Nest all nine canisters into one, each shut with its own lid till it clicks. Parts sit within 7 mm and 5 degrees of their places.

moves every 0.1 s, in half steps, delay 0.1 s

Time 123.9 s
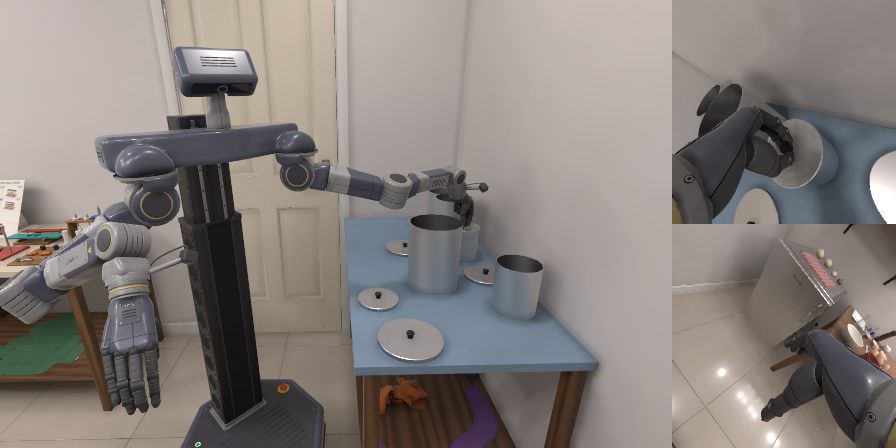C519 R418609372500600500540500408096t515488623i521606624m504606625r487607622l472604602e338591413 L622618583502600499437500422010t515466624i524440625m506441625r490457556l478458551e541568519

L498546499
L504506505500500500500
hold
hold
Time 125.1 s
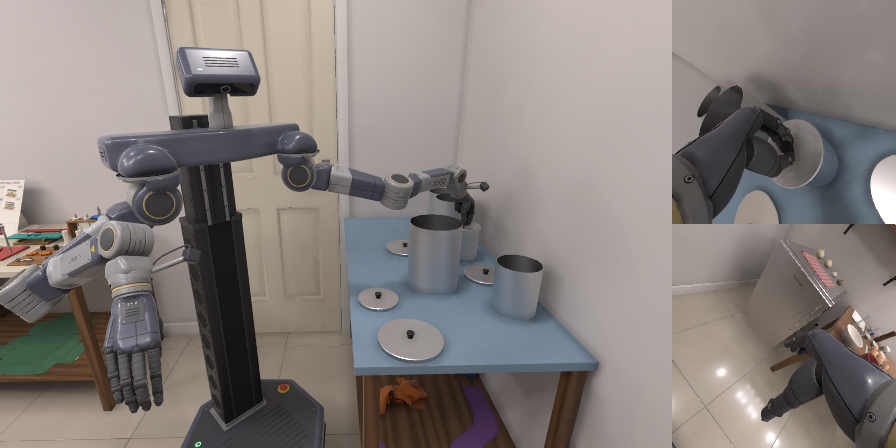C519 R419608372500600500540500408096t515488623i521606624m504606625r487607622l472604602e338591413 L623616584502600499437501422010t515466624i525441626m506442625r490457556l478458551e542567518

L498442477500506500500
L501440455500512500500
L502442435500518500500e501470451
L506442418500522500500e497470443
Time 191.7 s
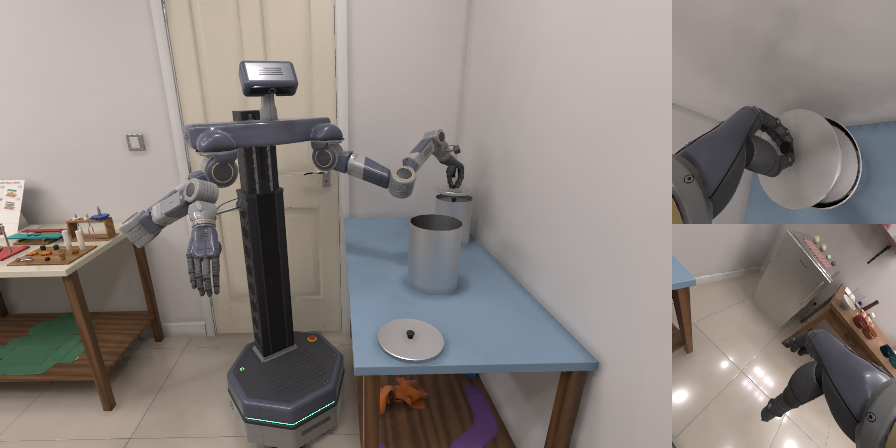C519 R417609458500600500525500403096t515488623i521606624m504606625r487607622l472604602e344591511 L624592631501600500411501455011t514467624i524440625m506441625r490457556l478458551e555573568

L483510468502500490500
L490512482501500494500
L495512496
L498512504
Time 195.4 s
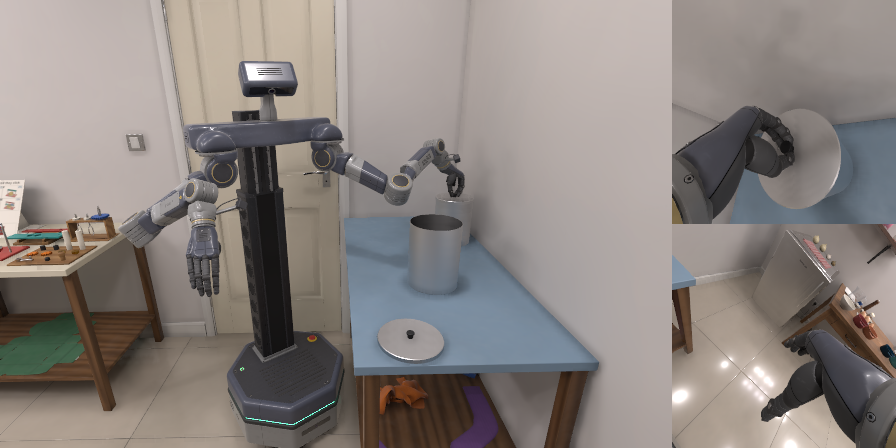C519 R416609458500600500525500403096t515488623i521606624m504606625r487607622l472604602e344591510 L624600627502600498411500454010t515467624i524441625m507442625r490457556l478458551e552578565

L496490500
L497476501
L497460501
L497442501
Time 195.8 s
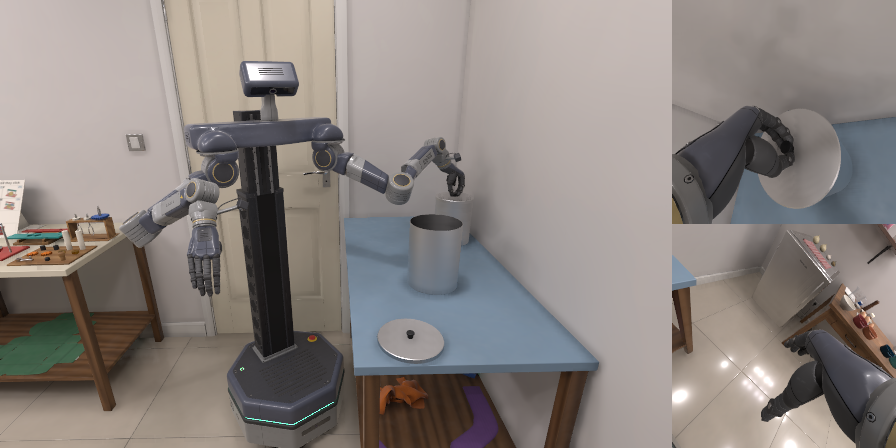C519 R417608458500600500525500403096t515488623i521606624m504606625r487607622l472604602e344591510 L624598626500600497411499454011t515467624i524441625m507441625r490457556l478458551e552577565

L497432501
L496422500
L496422498500502500500
L495426496e511454500
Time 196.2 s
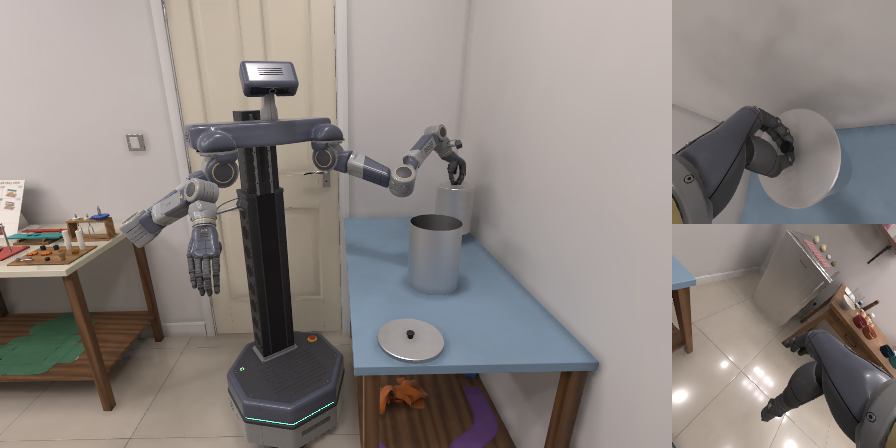C519 R417608458500600500525500403096t515488623i521606624m504606625r487607622l472604602e344591510 L624584626500600497411499454011t515467624i524441625m507441625r490457556l478458551e555570567

L493428492e509454500
L491426487500502500500e504458495
L488424482500504500500
L484426473500506500500
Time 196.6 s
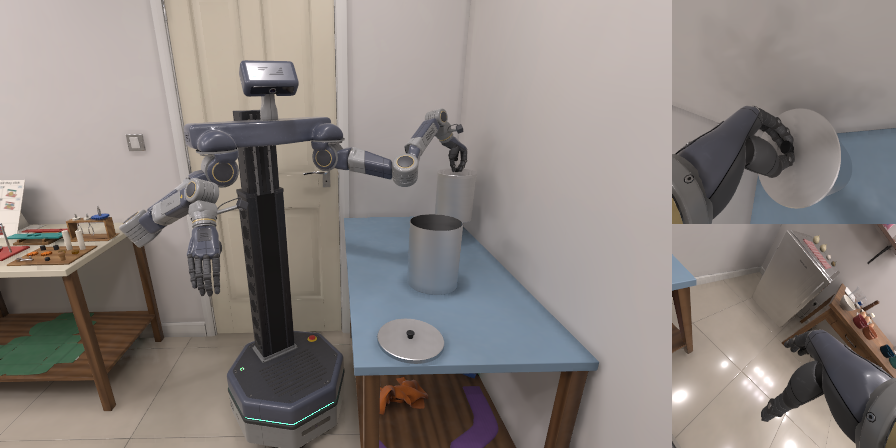C519 R417608458500600500525500403096t515488623i521606624m504606625r487607622l472604602e344591511 L623570624500600498410499456011t515467624i525441625m507441625r490457556l478458551e557561567

L481426465500506500500
L476426456498508499500
L473426448498510499500
L471426443500512500500
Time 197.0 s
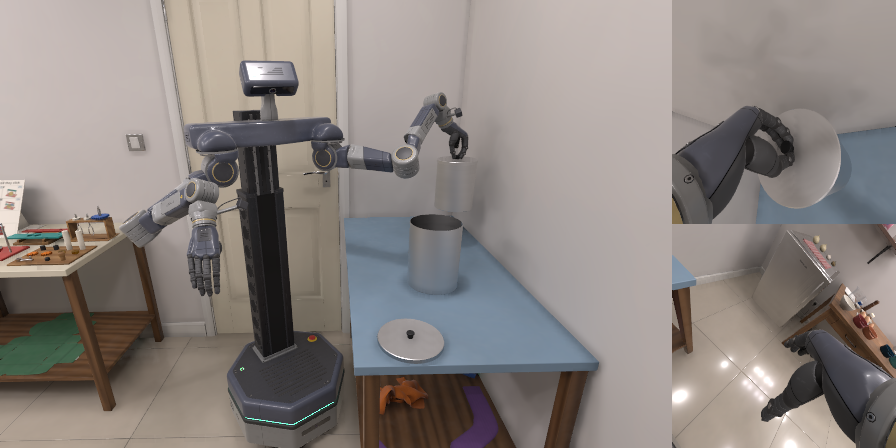C519 R417608458500600500525500403096t515488623i521606624m504606625r487607622l472604602e344591511 L619555616500600497408499461011t515467624i525441625m507441625r490457556l478458551e557553564

L468428440500512500500e483460470
L465432436500512500500e478462466
L465440432500512500500e471460458
L463456431500514500500e456460443
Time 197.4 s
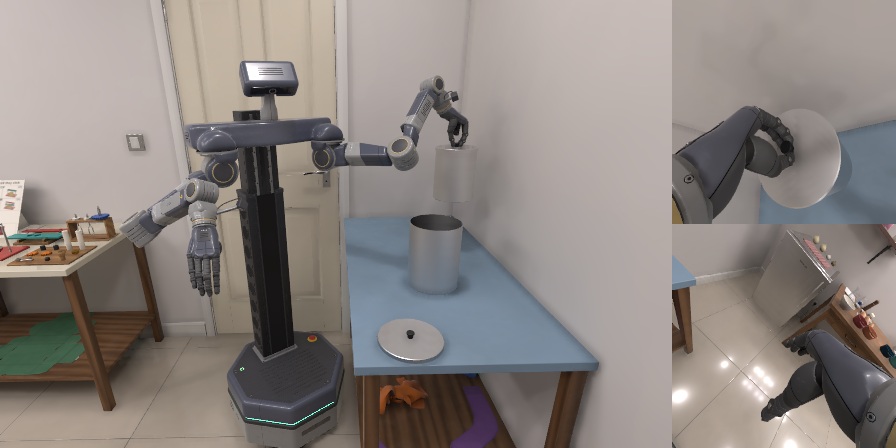C519 R417609458500600500525500403096t515488623i521606624m504606625r487607622l472604602e344591511 L613541602500600498405499469011t515467624i525441625m507441625r490457556l478458551e553545558

L463472431498514499500e448462439
L462484428498514499500e450482445
L463488426500514500500e449488448
L464492425499514502500e442488448
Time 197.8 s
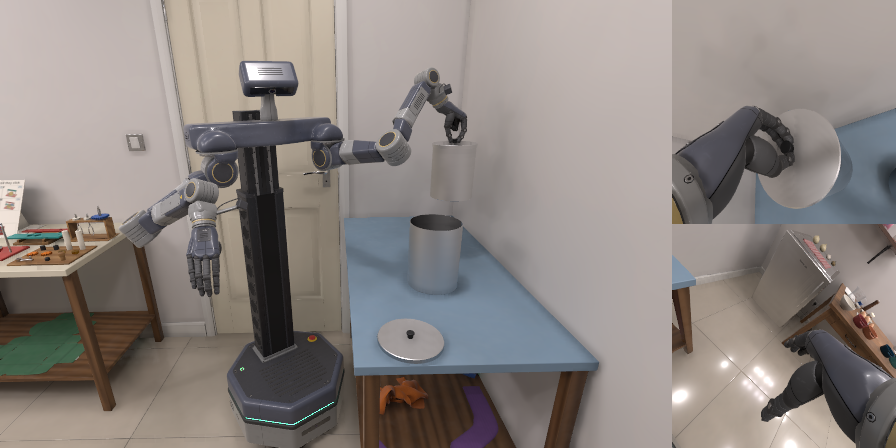C519 R417609458500600500525500403096t515488623i521606624m504606625r487607622l472604602e344591511 L605537586500600497402500480011t515467624i525441625m507441625r490457556l478458551e543538546

L462492424499514502500e444496453
L458490422500516500500e439494455
L459490420500516500500e432490456
L458490418500516500500e436498462
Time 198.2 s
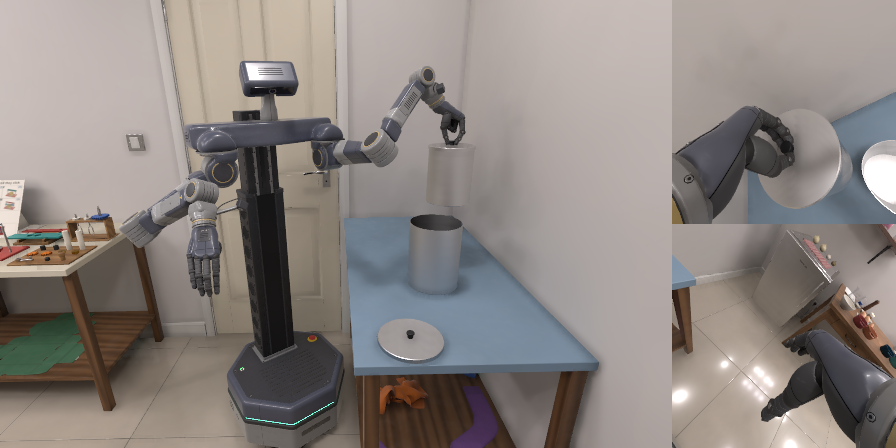C519 R417609458500600500525500403096t515488623i521606624m504606625r487607622l472604602e344591511 L597537568500600497400499491011t515467624i525441625m507441625r490457556l478458551e530537535

L458492418500516500500e444508468
L461494421499516502500e444504473
L465494427499514502500e436492476
L468492435500512500500e443494481
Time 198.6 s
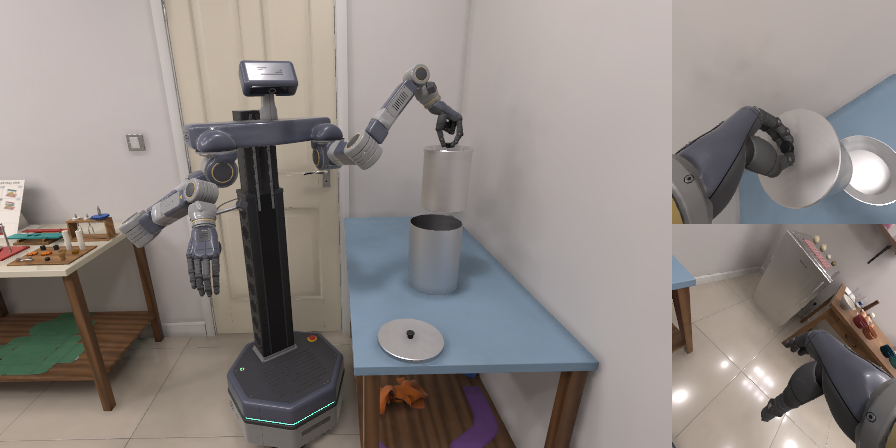C519 R417609457500600500525500403096t515488623i521606624m504606625r487607622l472604602e344591511 L589537550499600497400499503011t515467624i525441625m507441625r490457556l478458551e517537528

L468492444498512499500e456498487
L475494454498510499500t503481494m499509496
L481494463500508500500
L487492475500506500500
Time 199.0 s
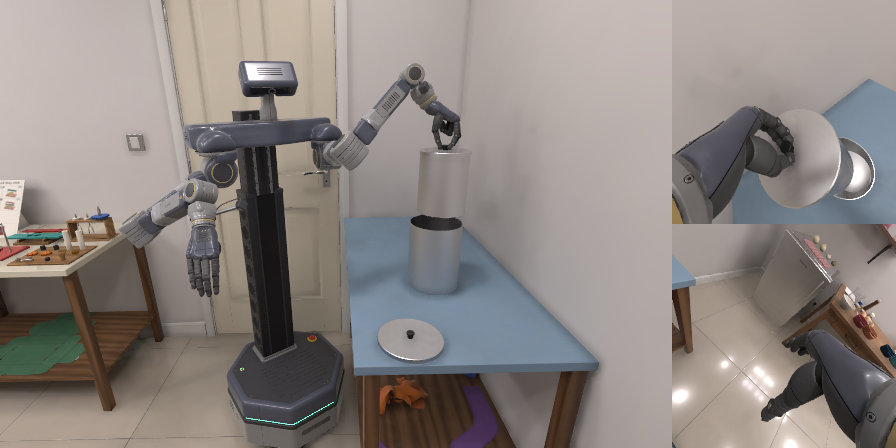C519 R416609457500600500525500403096t515488623i521606624m504606625r487607622l472604602e344591511 L583537537499600497401500511010t515466624i525440625m506441625r490457556l478458551e507537524

L489492484
L493494492500502500500
L495494498
hold
